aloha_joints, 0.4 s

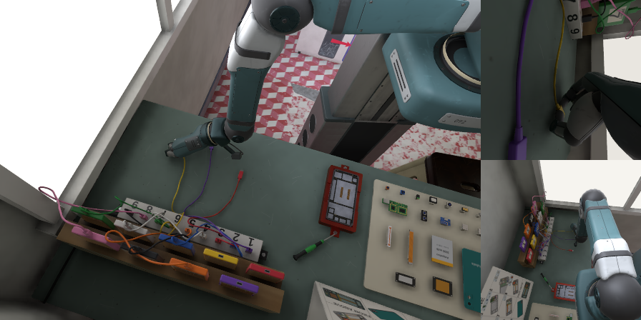R joints 95 89 90 -55 -51, -6 -551 801, -51 -40 -76, 55 -83 7, 1, tips 17 35 105, 18 57 108, 7 45 63. Torso joints 863. Base. Camera 437 -427 1599, -45 7 -89, 1 100 7
[1.660, 1.553, 1.577, -0.958, -0.891, 0.01, 0.017, 0.035, 0.105, 0.018, 0.057, 0.108, 0.007, 0.045, 0.063, 0.863, 0.000, 0.000, 0.000]

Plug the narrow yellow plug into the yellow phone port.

[1.661, 1.465, 1.668, -0.943, -0.818, 0.00, 0.019, 0.045, 0.100, 0.021, 0.046, 0.102, 0.007, 0.044, 0.064, 0.863, 0.000, 0.000, 0.000]
